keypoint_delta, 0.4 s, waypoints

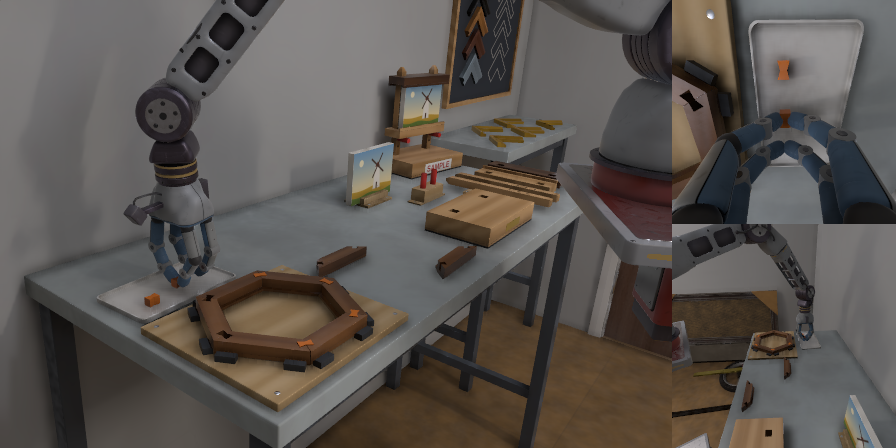R -208 398 839, 4 100 8, -84 0 55, 4, tips 18 -8 147, 18 12 147, -18 6 146, -18 -6 146. Base. Camera 1252, 2 35 94, 100 -5 0

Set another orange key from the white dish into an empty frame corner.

R512465484497499507502499497t500510496i500486494m500488495r500511494 B500500500
